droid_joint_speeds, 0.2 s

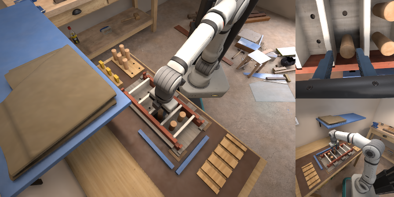R joints 42 11 96 -1 72 6, 413 -322 120, 0 -2 -100, 74 67 -1, 41. Torso joints 300. Base. Camera 671 -382 683, -49 0 -87, 2 100 -1

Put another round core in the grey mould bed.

[0.37, -0.15, 0.02, 0.00, 0.12, -0.38, 0.63, 0.000, 0.000, 0.000, 0.00]
